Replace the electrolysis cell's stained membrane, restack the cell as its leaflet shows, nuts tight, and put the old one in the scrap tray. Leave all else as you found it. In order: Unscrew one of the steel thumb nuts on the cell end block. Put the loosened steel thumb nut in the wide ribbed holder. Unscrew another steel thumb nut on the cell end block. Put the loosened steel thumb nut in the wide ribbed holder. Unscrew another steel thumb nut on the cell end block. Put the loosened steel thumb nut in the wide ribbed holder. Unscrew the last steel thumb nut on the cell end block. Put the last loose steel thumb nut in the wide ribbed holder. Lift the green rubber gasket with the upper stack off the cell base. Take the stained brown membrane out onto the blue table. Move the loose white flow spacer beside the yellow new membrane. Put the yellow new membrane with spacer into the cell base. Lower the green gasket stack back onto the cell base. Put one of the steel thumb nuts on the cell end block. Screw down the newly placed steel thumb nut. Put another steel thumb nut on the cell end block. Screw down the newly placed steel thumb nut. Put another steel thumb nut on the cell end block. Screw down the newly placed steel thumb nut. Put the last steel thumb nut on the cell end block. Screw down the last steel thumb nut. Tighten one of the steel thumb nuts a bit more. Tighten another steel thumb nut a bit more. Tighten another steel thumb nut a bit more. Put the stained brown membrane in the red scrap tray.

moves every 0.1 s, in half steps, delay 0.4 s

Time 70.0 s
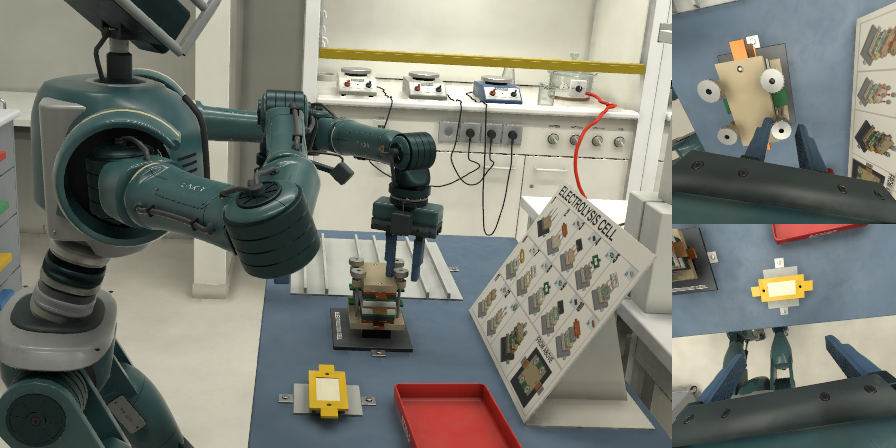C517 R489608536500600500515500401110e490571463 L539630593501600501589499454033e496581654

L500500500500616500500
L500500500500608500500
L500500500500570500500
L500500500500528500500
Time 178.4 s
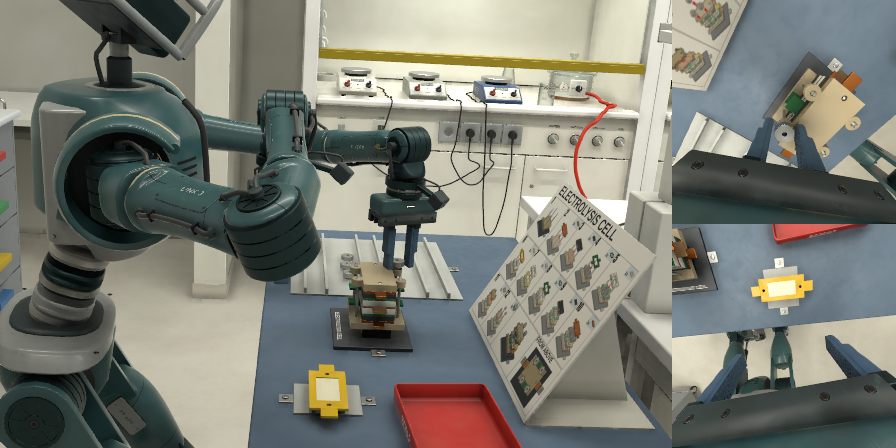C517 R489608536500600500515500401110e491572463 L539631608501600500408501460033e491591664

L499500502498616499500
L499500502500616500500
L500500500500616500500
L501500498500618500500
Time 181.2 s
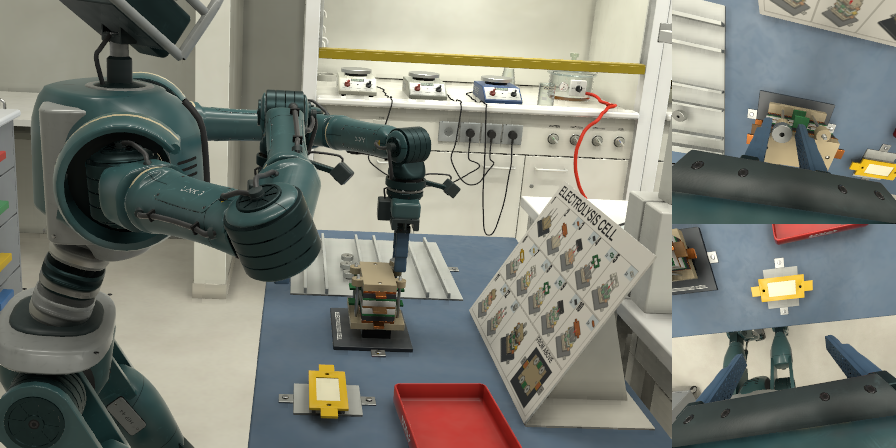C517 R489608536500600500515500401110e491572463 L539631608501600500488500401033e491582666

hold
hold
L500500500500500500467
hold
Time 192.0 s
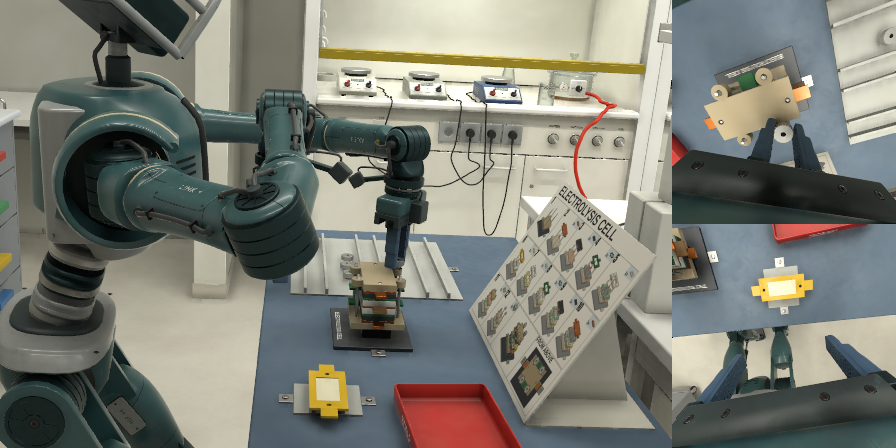C517 R489608536500600500515500401110e491572463 L537630609498600501542500591024e491584666

L515502498503382495500
L514502500503382495500
L513502501502384497500
L512502500502384497500
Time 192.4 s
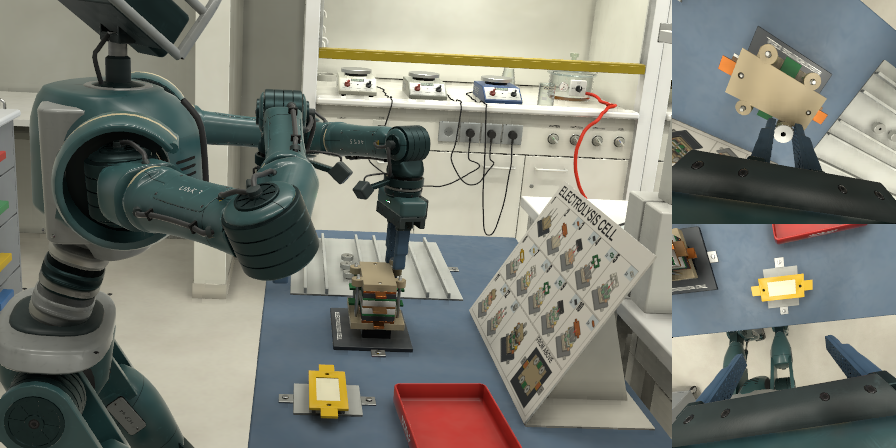C517 R489608536500600500515500401110e491572463 L537630608499600499460500592024e491586666

L511502502504382498500
L508502503503382499500
L508502503501408498500
L505502503501452498500
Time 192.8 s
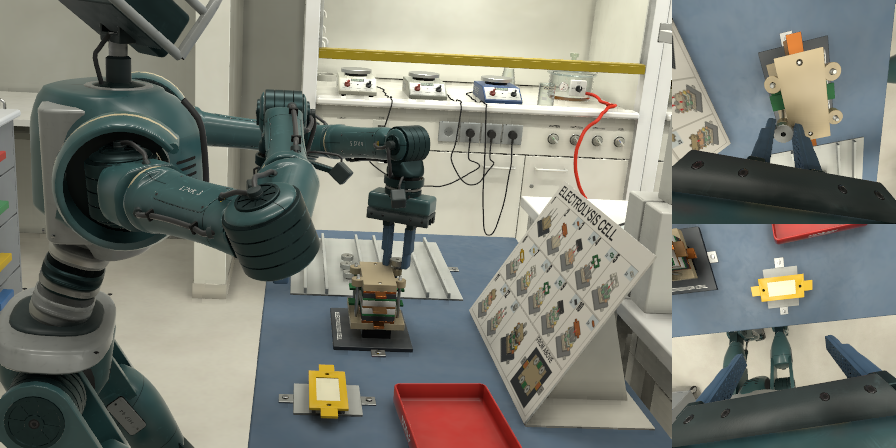C517 R489608536500600500515500401110e491572463 L538630607500600499405500532024e491588665

hold
hold
hold
L503502502501500498515
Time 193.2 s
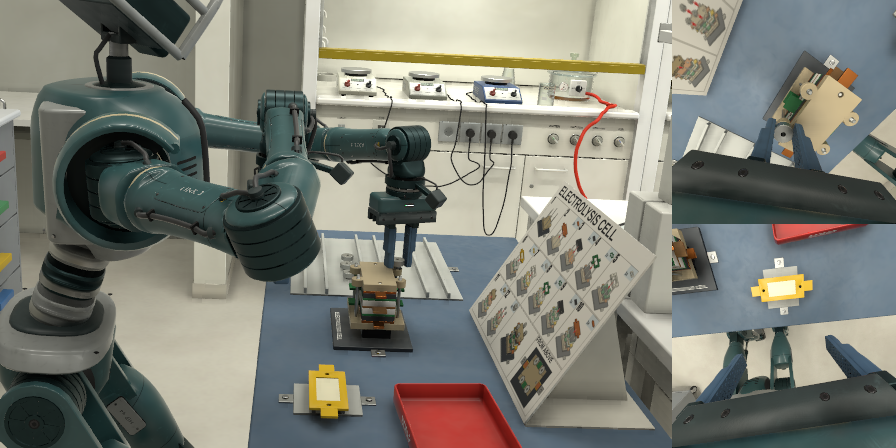C517 R489608536500600500515500401110e491572463 L538630607500600499408500462024e491590665

L503502502501500498509
hold
hold
L500500500500526500500
L500500500500572500500
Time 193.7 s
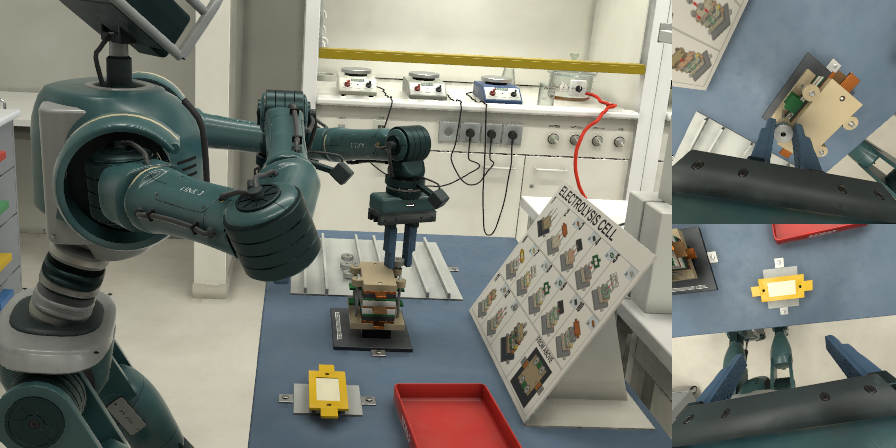C517 R489608536500600500515500401110e491572463 L538630607501600499409500459025e491590665

L502498501500604500500
L500498500500614500500
L500500500500616500500
L500500500498618499500
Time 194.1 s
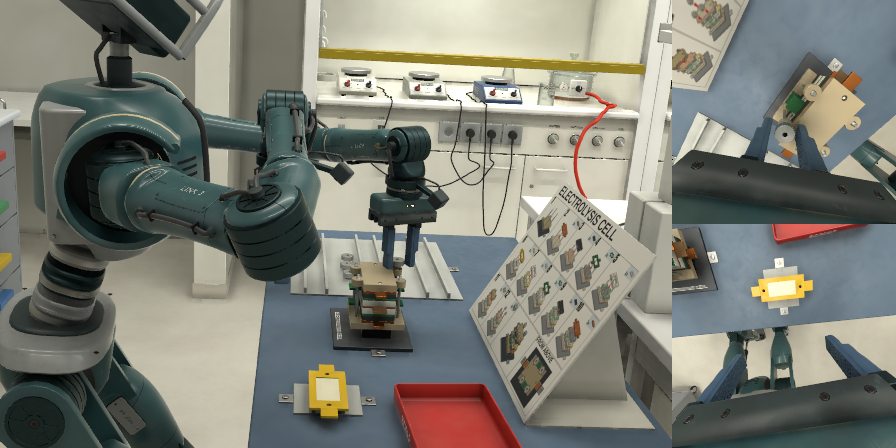C517 R489608536500600500515500401110e491572463 L539630608501600500406501465033e491590665

L501500498498618499500
L500500500500618500500
L500500500500616500500
L500500500500616500500
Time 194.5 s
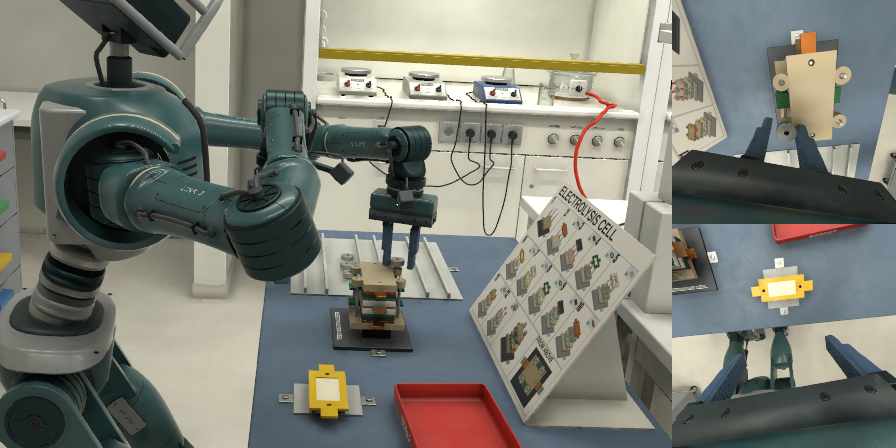C517 R489608536500600500515500401110e491572463 L539630608501600500409501541033e491588665

L500500500498616499500
L500500500500618500500
L500500500500618500500
L500500500499616502500
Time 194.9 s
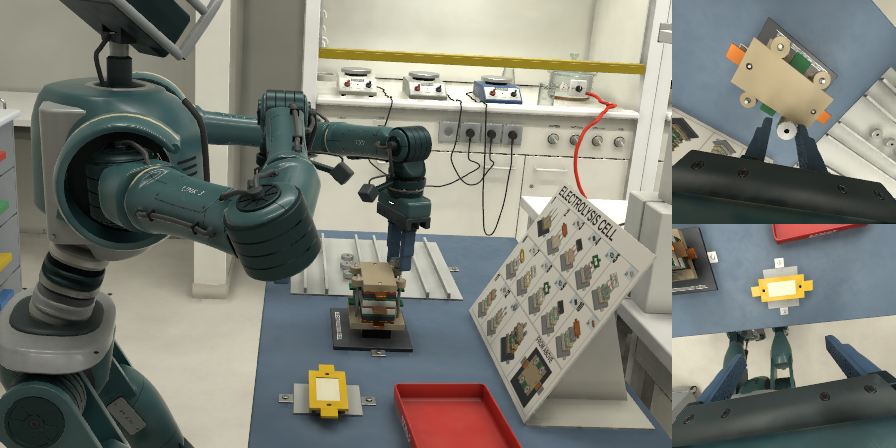C517 R489608536500600500515500401110e491572463 L539630608501600500470500595033e491586665

L500500500499616502500
L502500501498616499500
L500500500498618499500
L500500500500618500500
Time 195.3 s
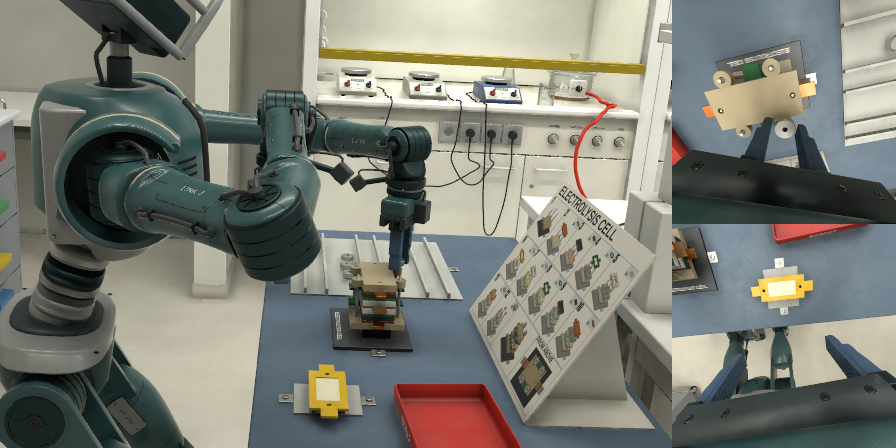C517 R489608536500600500515500401110e491572463 L539630608501600500551499586033e491584666

L500498500500618500500
L500498500500616500500
L502500501500616500500
L502500501500616500500
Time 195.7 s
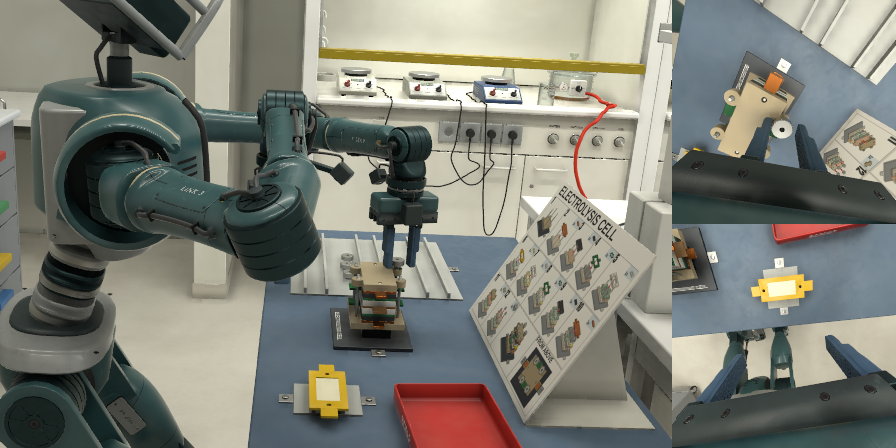C517 R489608536500600500515500401110e491572463 L539630608501600500598499519033e491583666

L502500501500618500500
L502500501498618499500
L500500500500616500500
L500500500500616500500
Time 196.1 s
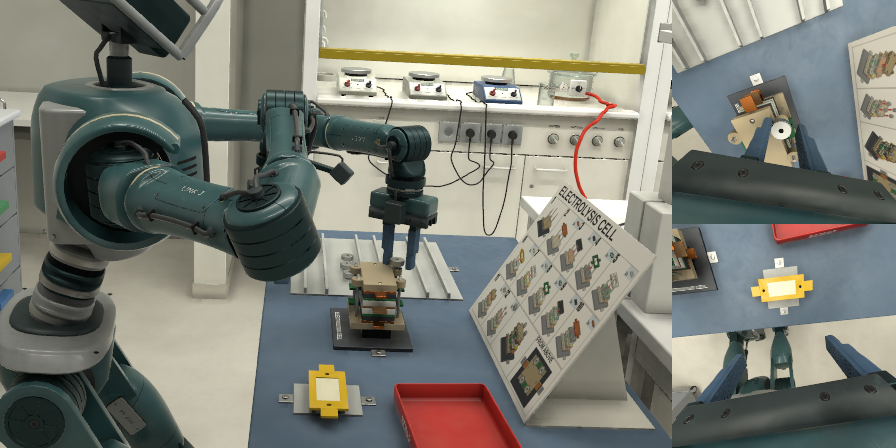C517 R489608536500600500515500401110e491572463 L539630608501600500580500440033e491582666

L499500497500618500500
L500500500499618502500
L500500500500592500500
L500500500500548500500
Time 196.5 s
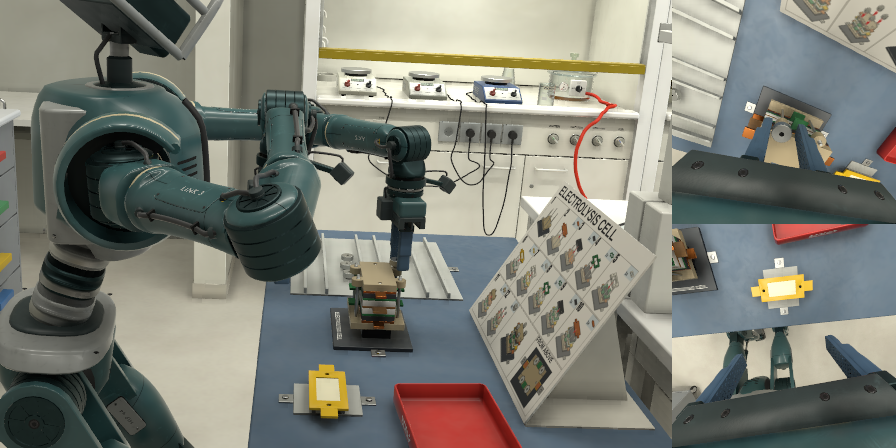C517 R489608536500600500515500401110e491572463 L539630608501600500509500400033e491581666

hold
hold
hold
L500500500500498500467
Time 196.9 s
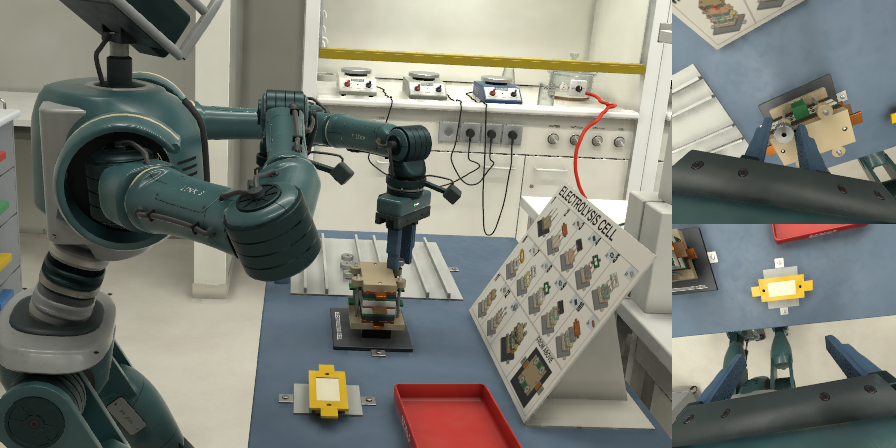C517 R489608536500600500515500401110e491572463 L539630608501600500436501423033e491581666

hold
L500500500500500500500
hold
hold
hold
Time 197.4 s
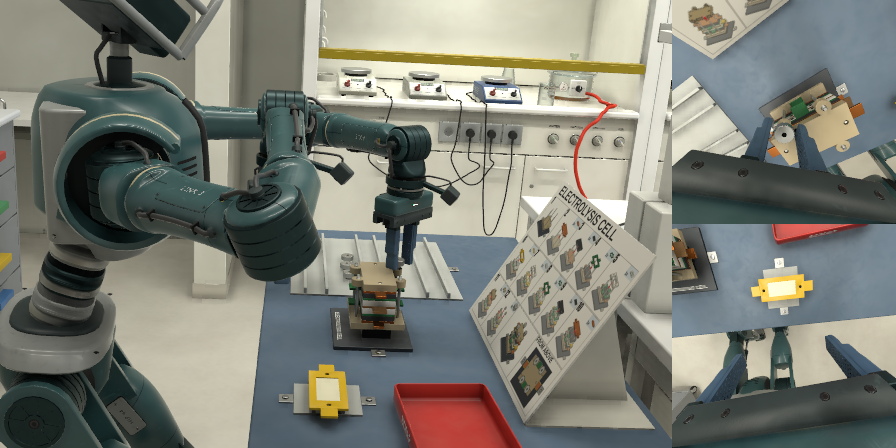C517 R489608536500600500515500401110e491572463 L539630608501600500432501427033e491581666

L502500501500474500500
L502500501500430500500
L502500501500396500500
L500500500500386500500
L500500500502384501500
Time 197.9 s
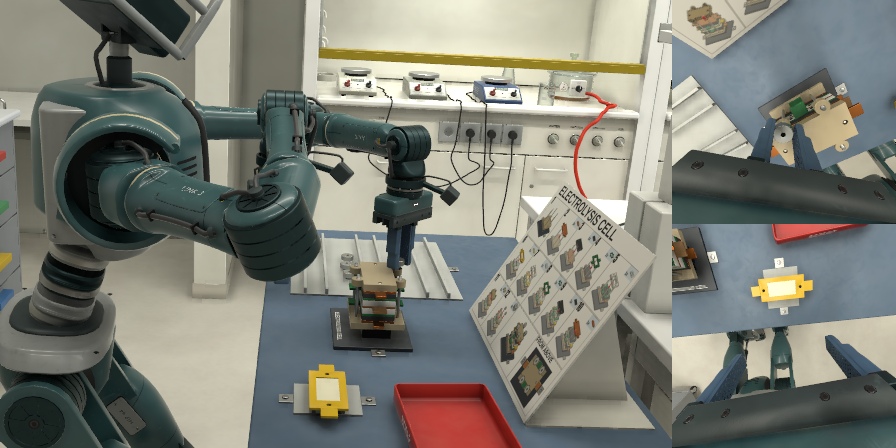C517 R489608536500600500515500401110e491572463 L539630607501600500431500427025e491581666

L499500497502384501500
L499500494500384500500
L499500494500382500500
L500500493500382500500
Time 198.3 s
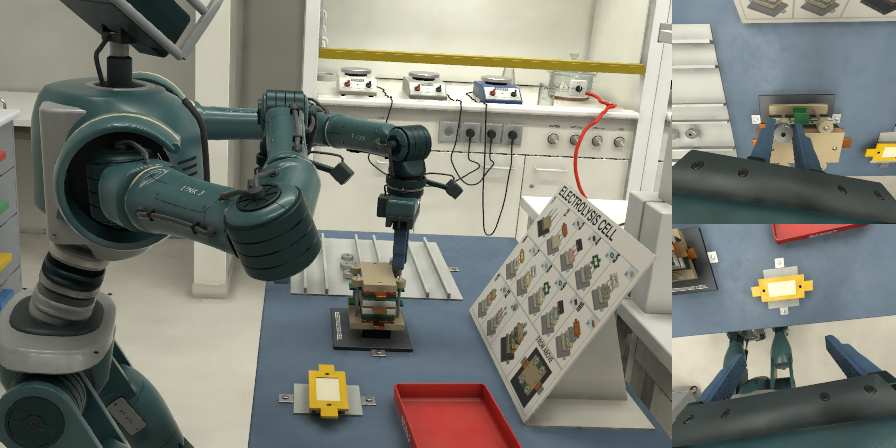C517 R489608536500600500515500401110e491572463 L539630608501600500488500401025e491581667

L501500491500384500500
L502500489500384500500
L503500488500384500500
L505500489499384497500
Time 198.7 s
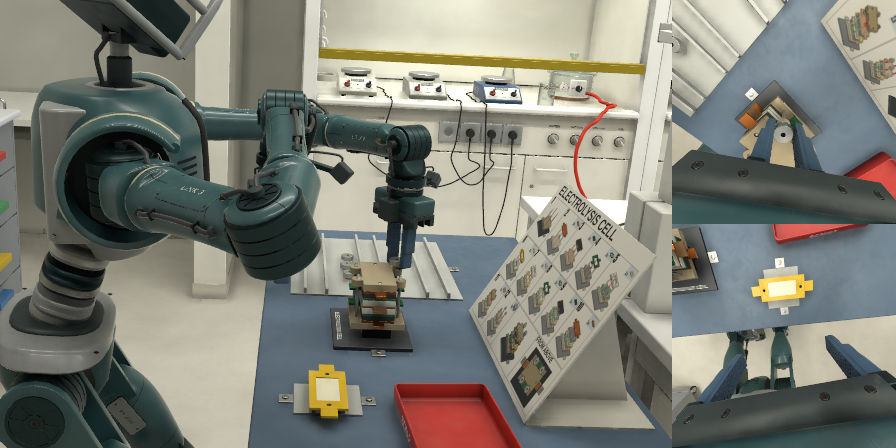C517 R489608536500600500515500401110e491572463 L539630609501600500566500425025e491582667

L507500488499384497500
L507500488499382497500
L509500489498382496500
L511500490498384496500e500516496
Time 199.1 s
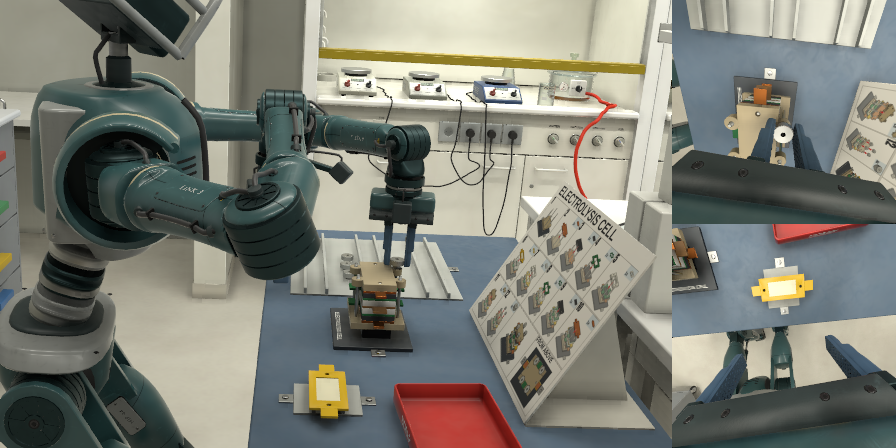C517 R489608536500600500515500401110e491572463 L538630609500600501600500499025e491582667

L513500491498384496500e500514496
L511500493500382496500
L513502494500382496500
L513500494500382496500
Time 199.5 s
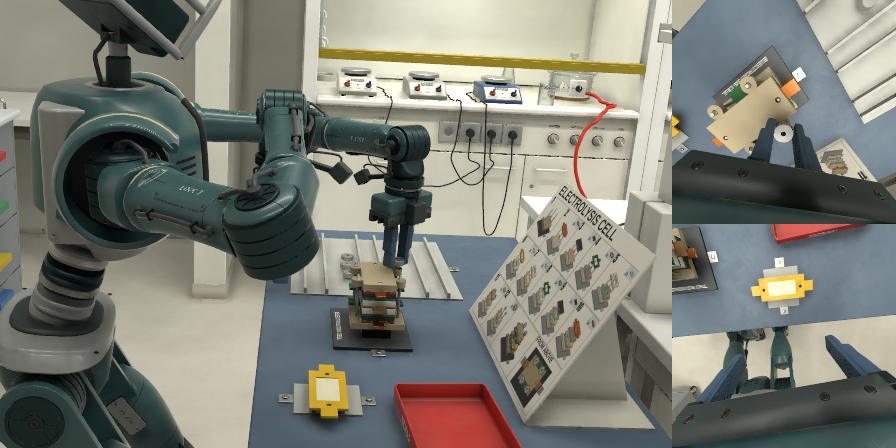C517 R489608536500600500515500401110e491572463 L537630609499600501568500574024e491583666

L512500496500382496500
L513500499500384496500
L513502499502382497500
L512502500502382497500
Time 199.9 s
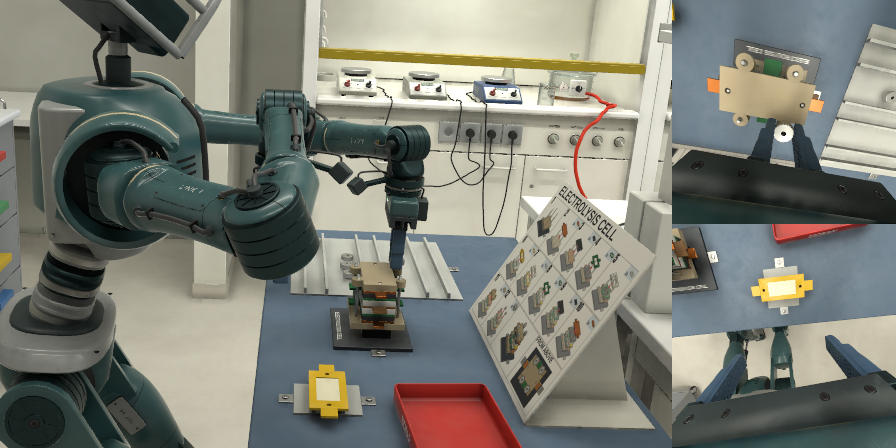C517 R489608536500600500515500401110e491572463 L537630608499600500491500600024e491586666

L510502499504382498500
L509502501503384499500
L509502501501384498500
L507502500501408498500
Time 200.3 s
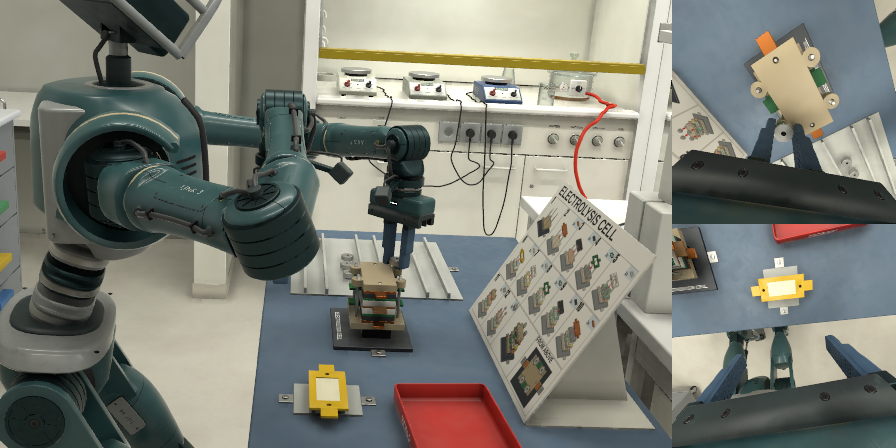C517 R489608536500600500515500401110e491572463 L538630608499600499420500560024e491587666

L506502502501452498500
hold
L504502500501498498500
hold
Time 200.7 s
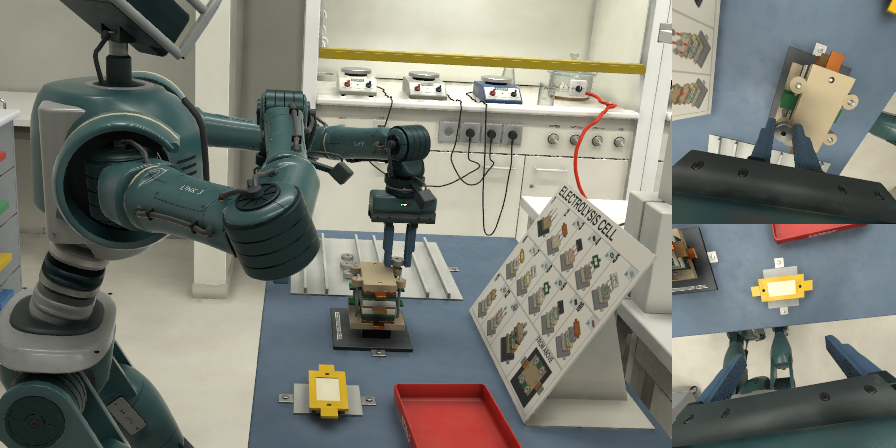C517 R489608536500600500515500401110e491572463 L538630607500600499402500480024e491589665

hold
L504502500501502498514
L504502500501502498509
hold
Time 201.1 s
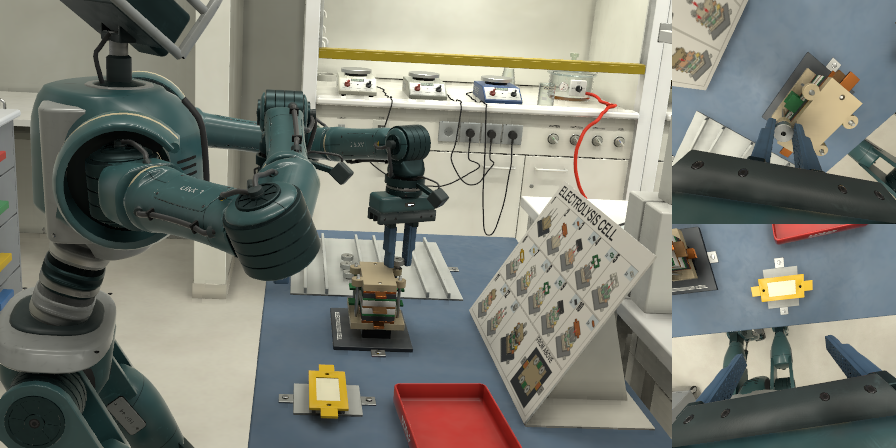C517 R489608536500600500515500401110e491572463 L538630608501600499408500460024e491590665

hold
L500498500500526500500
L500500500500572500500
L500500500500608500500
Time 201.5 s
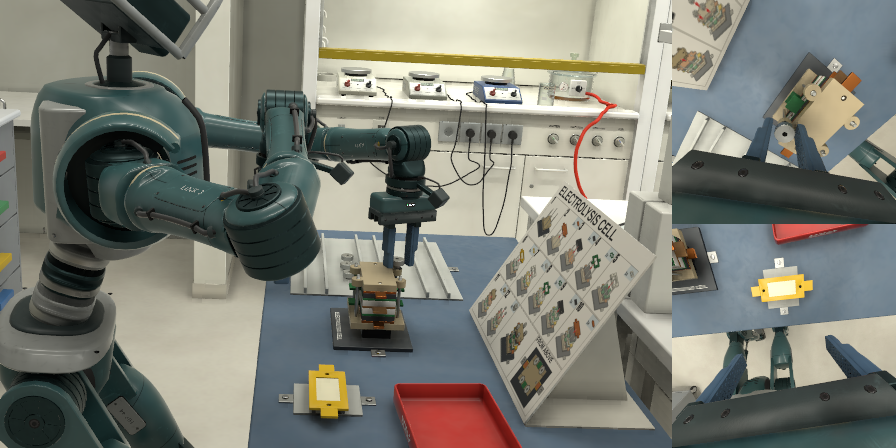C517 R489608536500600500515500401110e491572463 L539630608501600499408501460033e491590665

L500500500500622500500
L500498500500624500500
L500500500498622499500
L502500501498622499500
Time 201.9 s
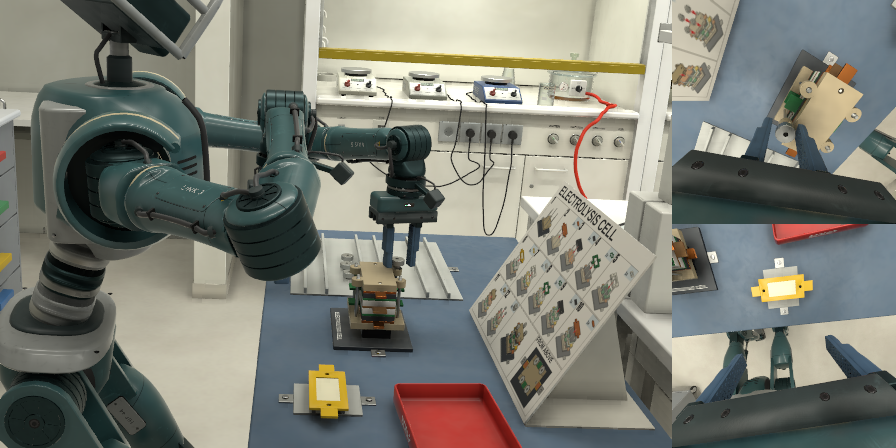C517 R489608536500600500515500401110e491572463 L539630608501600500402501482033e491589665

L502500501500622500500
L500500500500624500500
L500500500500624500500
L500500500498622499500
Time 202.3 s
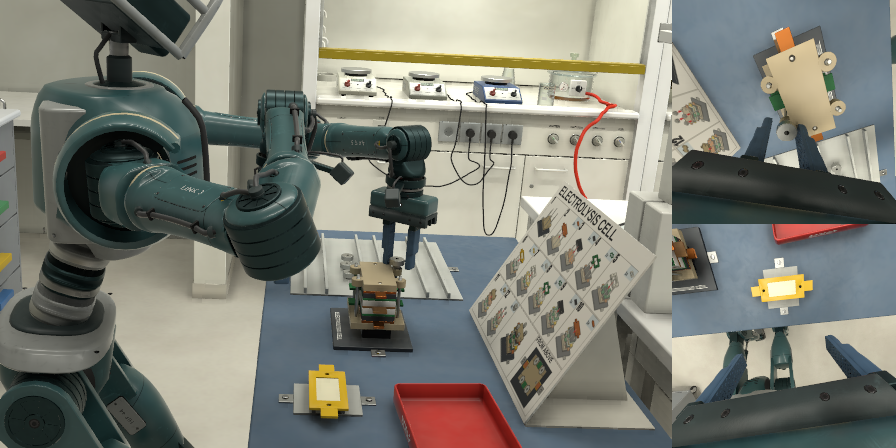C517 R489608536500600500515500401110e491572463 L539630608501600500423501564033e491587665

L500500500500622500500
L500500500500622500500
L500500500500622500500
L500500500499624502500
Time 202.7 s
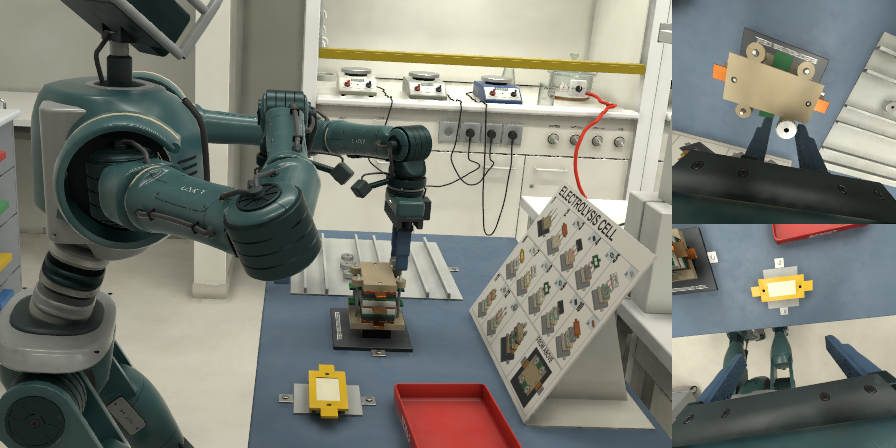C517 R489608536500600500515500401110e491572463 L539630608501600500500500600033e491585666

L500500500499624502500
L500500500498622499500
L500500500498622499500
L500500500500622500500
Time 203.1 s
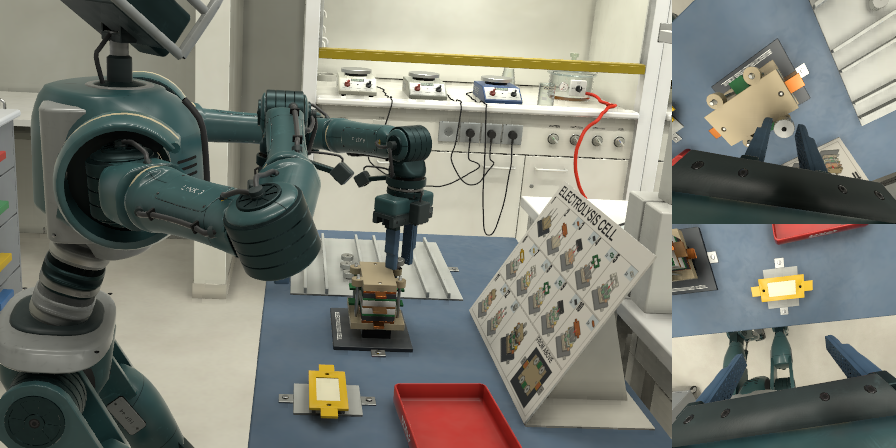C517 R489608536500600500515500401110e491572463 L539630608501600500577499564033e491584666

L502500501500622500500
L502500501500624500500
L502500501500624500500
L500498500500622500500
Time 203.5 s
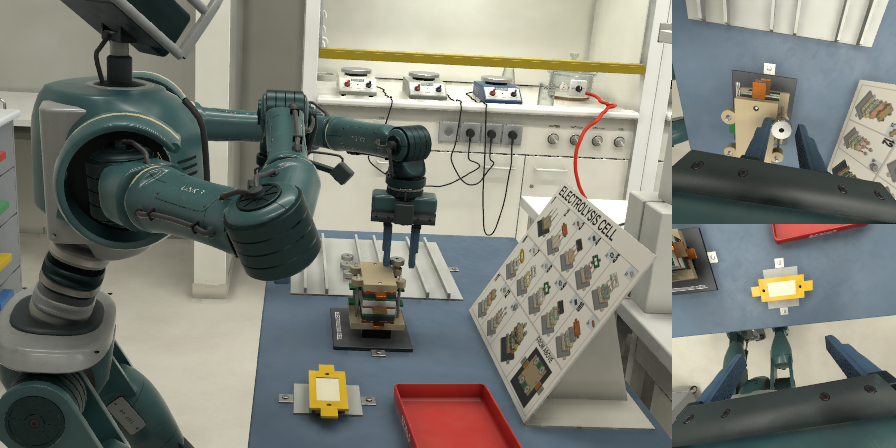C517 R489608536500600500515500401110e491572463 L539630608501600500598499481033e491582666

L500498500500622500500
L500500500500596500500
L500502500500550500500
hold
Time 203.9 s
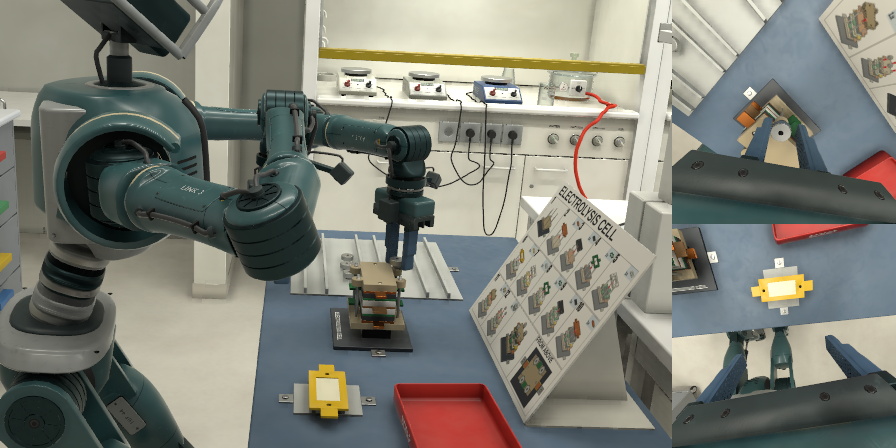C517 R489608536500600500515500401110e491572463 L539630608501600500547500412033e491581666

L500500500
hold
L500500500500500500467
hold
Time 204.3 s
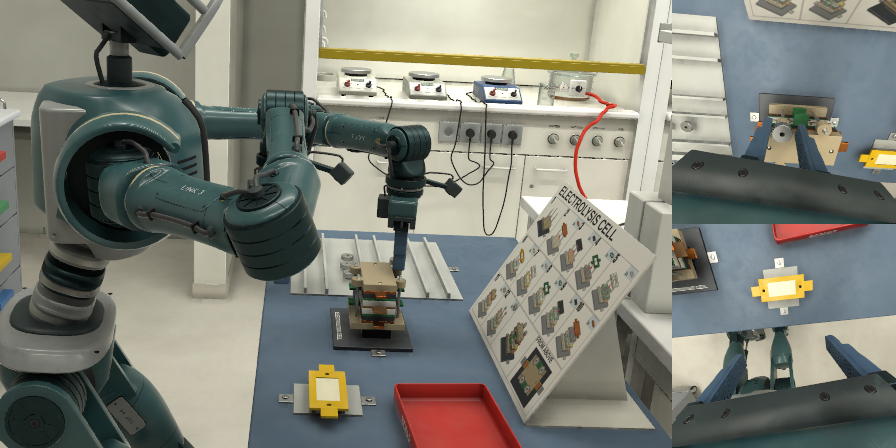C517 R489608536500600500515500401110e491572463 L539630608501600500484501401033e491581666

hold
hold
L499500497499474502500
L499500497499426502500
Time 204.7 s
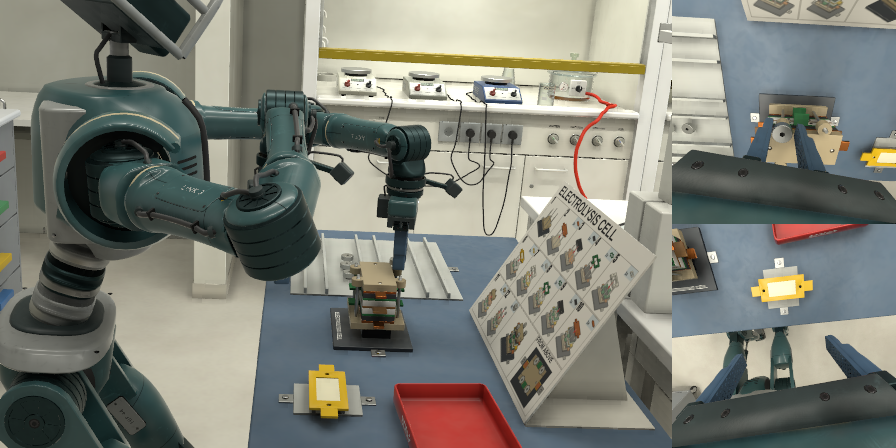C517 R489608536500600500515500401110e491572463 L539630608501600501484501401027e491581666

L499500497500390500500
L500500496500378500500
L499500494500376500500
L500500493500376500500
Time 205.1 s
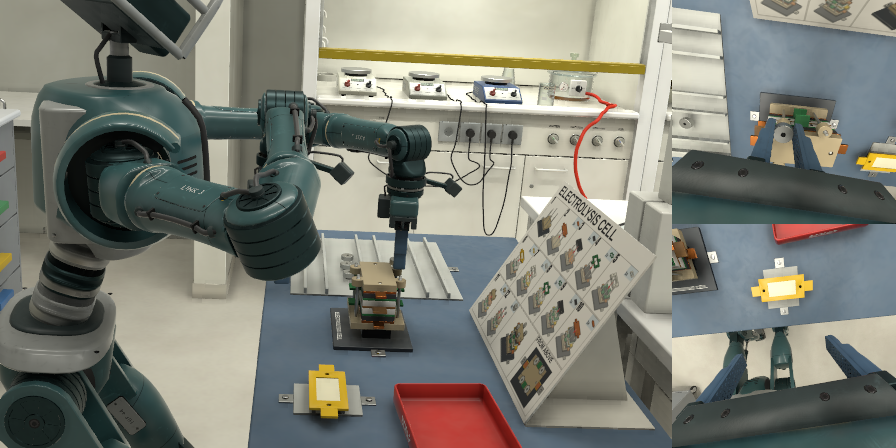C517 R489608536500600500515500401110e491572463 L539630608501600501496501400025e491581666

L501500491500376500500
L502500489498376499500
L505500489498376499500
L505500489499376497500
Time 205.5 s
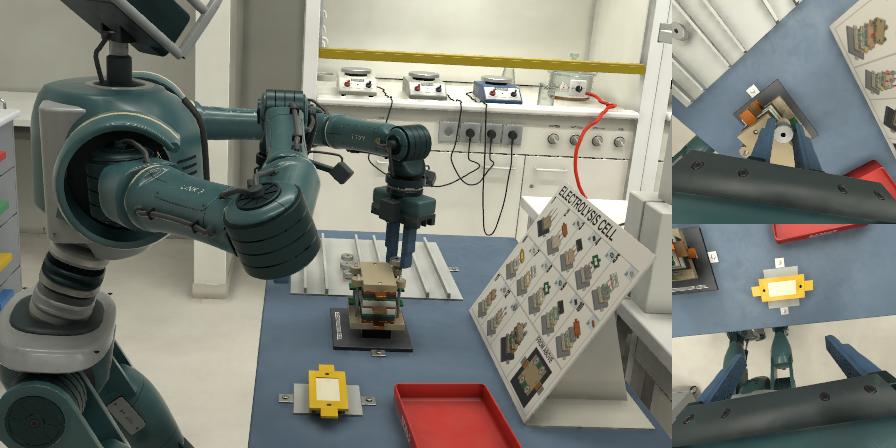C517 R489608536500600500515500401110e491572463 L539630609501600501574500432025e491581666

L507500488499376497500
L509500489498376496500
L511500490498376496500
L511500490498376496500e499516497
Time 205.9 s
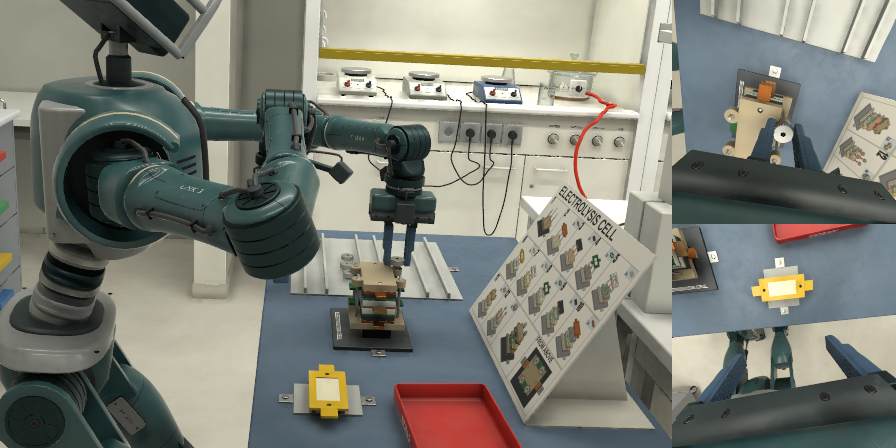C517 R489608536500600500515500401110e491572463 L538630609499600501599501513024e491582666

L513498491500376496500
L514498492500374496500
L513498494500374496500
L515496495500376496500
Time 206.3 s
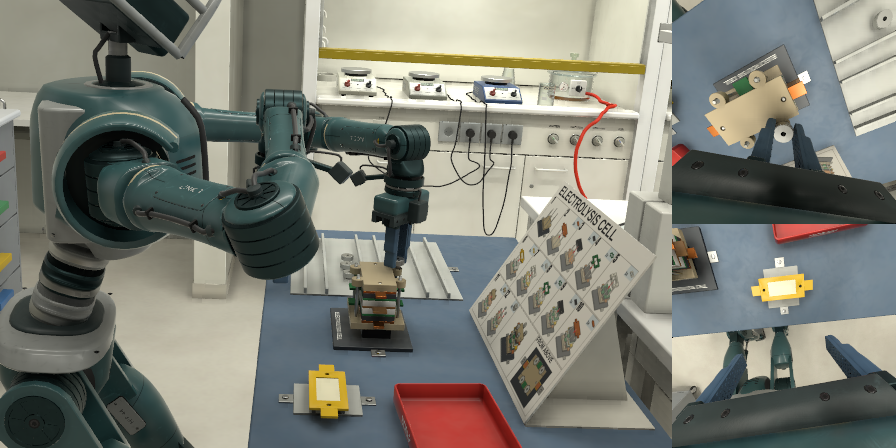C517 R489608536500600500515500401110e491572463 L537630609499600501553500585024e491583666

L514496497502376497500
L513496499502374497500
L513496499502374497500
L512494500504374498500
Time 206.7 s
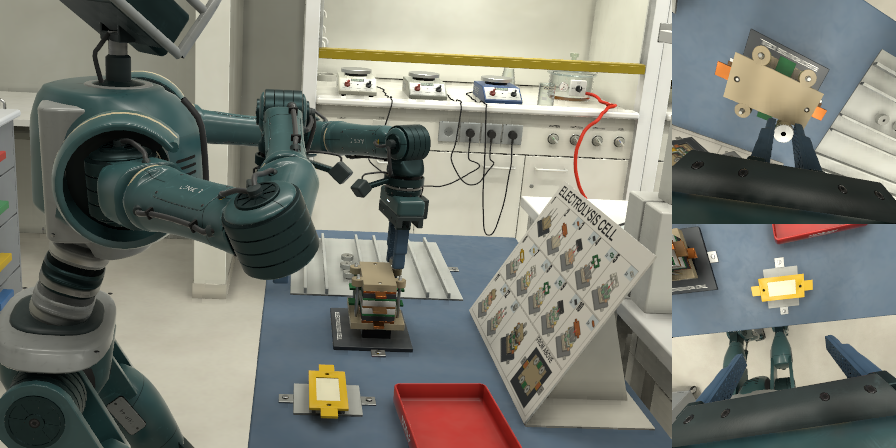C517 R489608536500600500515500401110e491572463 L537630608499600499468500595024e491586666

L511494502504376498500
L509494501504376498500
L506496502501402498500
L504498500501448498500
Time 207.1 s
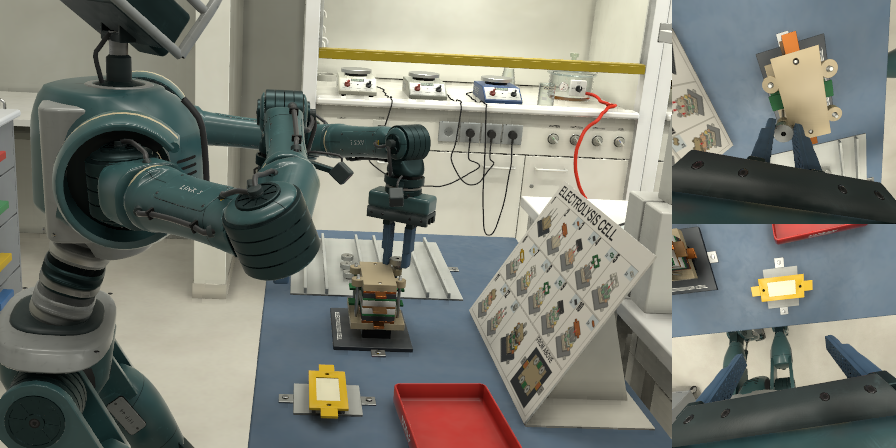C517 R489608536500600500515500401110e491572463 L538630607500600499407500536024e491588665

hold
hold
L503498502
L501486506498502499500
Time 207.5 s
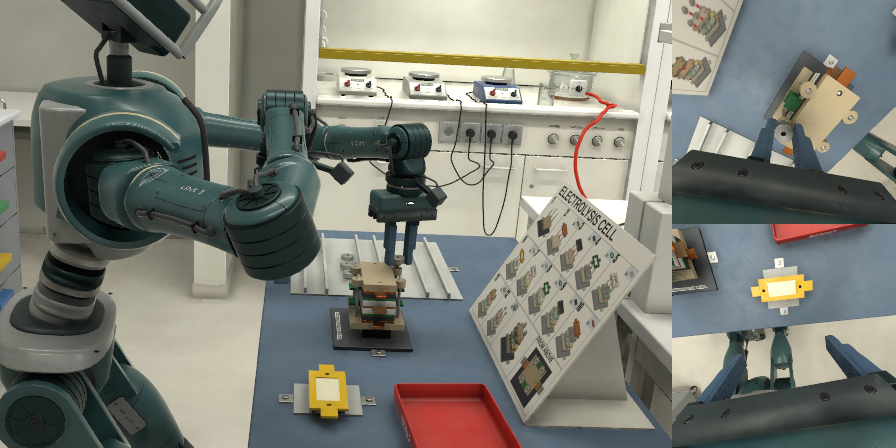C517 R489608536500600500515500401110e491572463 L538629607500600499407500463024e491589665

L500464512498510499500
L488460535500536500500
L472474567500572500500e470468566
L462496590500598500500
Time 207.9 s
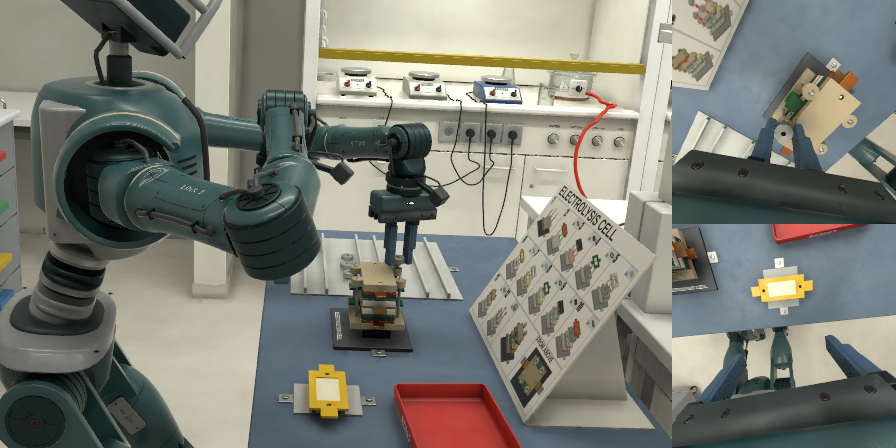C517 R489608536500600500515500401110e491572463 L538629607500600500408500461024e491589664

L458510597500608500500
L460526590499610502500
L461542584499610502500
L464558576500610500500
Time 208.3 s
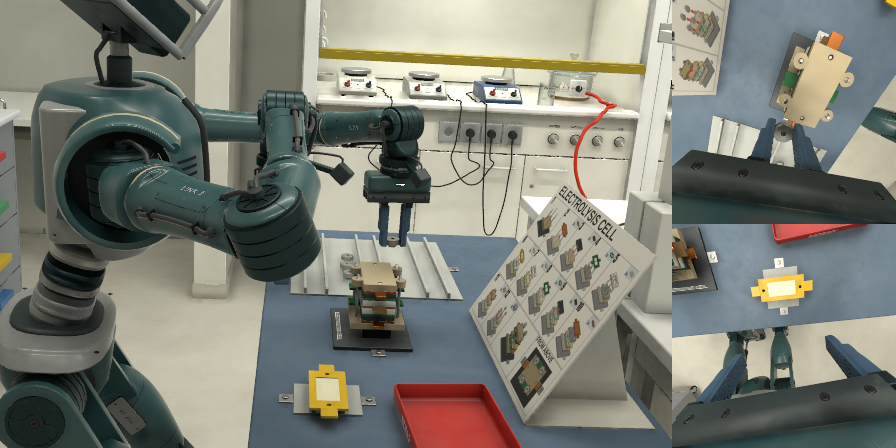C517 R489608536500600500515500401110e491572463 L535623617501600500400501495024e488585672

L465572570500610500500
L467580564500604500500
L470584559500596500500
L477580544500572500500
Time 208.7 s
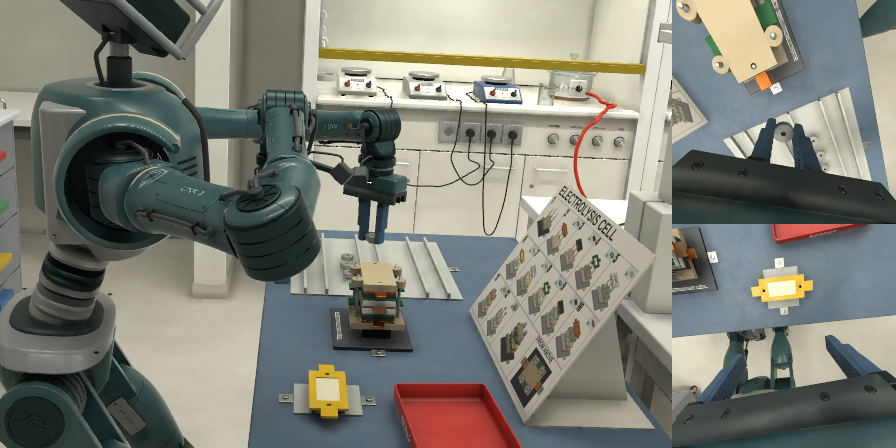C517 R489608536500600500515500401110e491572463 L527629636501600499426501567024e476586688

L489572521500538500500
L498558506
L500540500
L500524500
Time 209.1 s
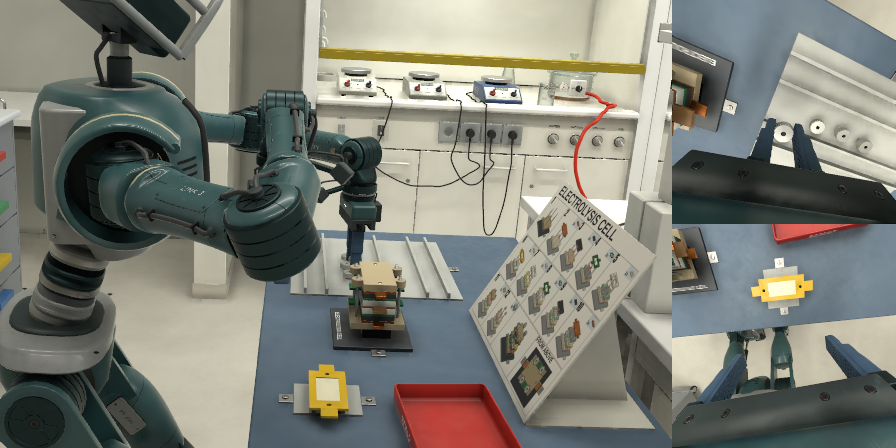C517 R489608536500600500515500401110e491572463 L520646649500600500488500599024e464591697

hold
L500504500
L500504500500500500500
hold
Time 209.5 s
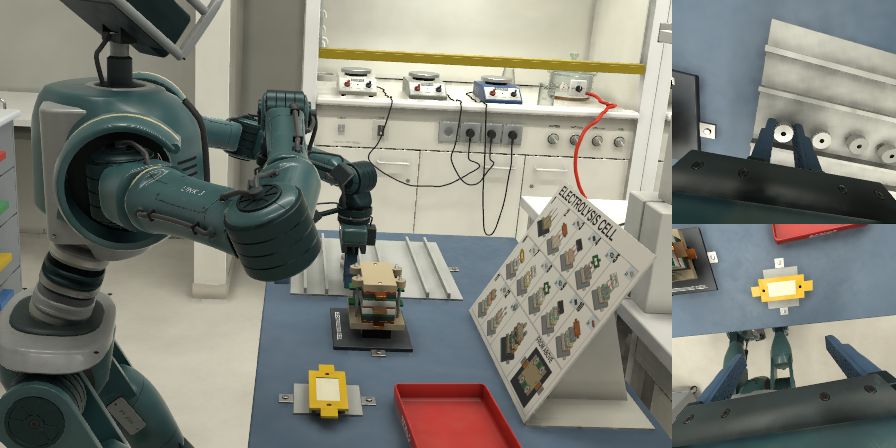C517 R489608536500600500515500401110e491572463 L519657650500600500498500600024e461595698

L500504500500500500518
hold
hold
hold
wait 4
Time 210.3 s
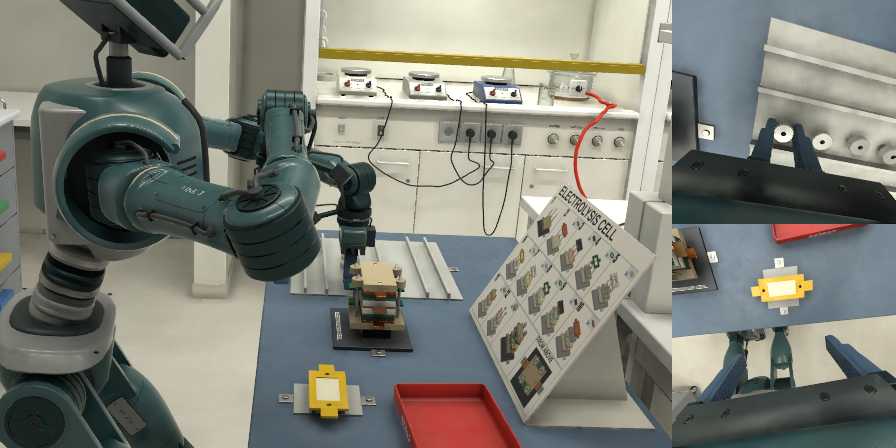C517 R489608536500600500515500401110e491572463 L519657650501600500498500600024e461595698

L500490500
L500476500
L500464500
L500462500
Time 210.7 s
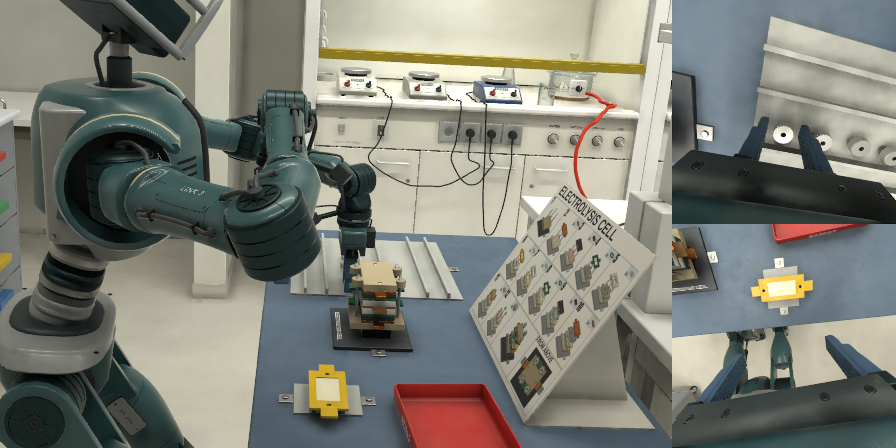C517 R489608536500600500515500401110e491572463 L519658650500600500498500600042e461595698

L500470500
hold
hold
hold
